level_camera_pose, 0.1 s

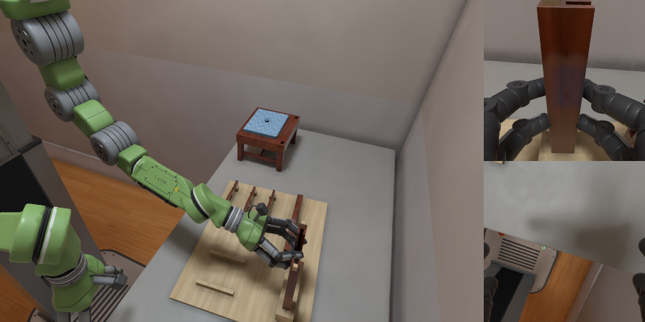R -284 606 262, 1 100 1, -5 1 -100, 126, tips 18 -74 147, 18 74 147, -18 74 147, -18 -74 147. L 130 613 402, 90 33 -29, -31 0 -95, 21, tips 18 18 145, 18 -19 146, -18 -19 146, -18 18 146. Base. Camera 735, 0 64 77, 100 0 0
R429652316501600501495501400126t500500500i500500500m500500500r500500500 L532653350590533471469500405021t500500500i500500500m500500500r500500500 B500500500

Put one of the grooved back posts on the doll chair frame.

L532651351590533471469500405006t500471484i500542474m500543473r500458473
